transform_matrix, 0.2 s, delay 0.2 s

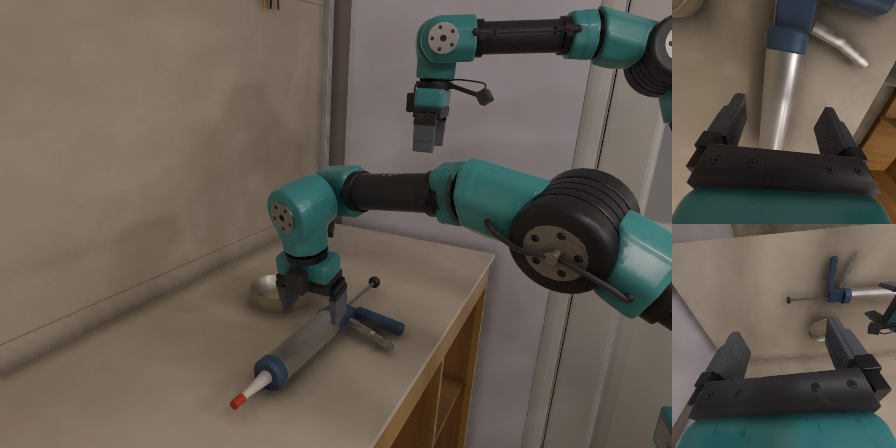R 608 -372 346, 0 0 -100, 13 99 0, 94. L 760 -106 92, -7 -23 -97, -97 25 1, 85. Camera 551 641 480, 22 -93 -30, -97 -24 4
right matrix: -0.992 0.126 0.000 0.608 0.126 0.992 -0.001 -0.372 0.000 0.000 -1.000 0.346; gripper: 0.094
left matrix: -0.245 -0.967 -0.069 0.760 -0.940 0.255 -0.227 -0.106 0.237 0.009 -0.971 0.092; gripper: 0.085

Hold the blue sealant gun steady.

right matrix: -0.992 0.126 0.000 0.608 0.126 0.992 0.000 -0.373 0.000 0.000 -1.000 0.346
left matrix: -0.229 -0.971 -0.064 0.761 -0.944 0.238 -0.229 -0.111 0.238 0.008 -0.971 0.085
